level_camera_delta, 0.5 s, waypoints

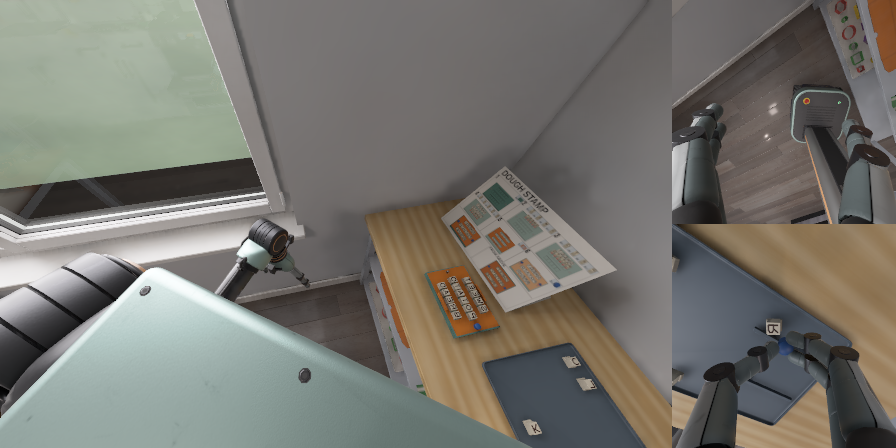R 756 709 -189, 0 100 0, 71 0 -70, 8, tips 0 -14 144, 12 10 146, -12 12 146. L -162 690 290, 0 100 0, 92 0 -39, 126, tips 0 75 145, 12 -74 147, -12 -74 147. Base. Camera 804, 0 81 58, 100 0 0

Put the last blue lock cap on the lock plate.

R519501565500397500492t500508497i500493497m500494498 L500500500 B500500500
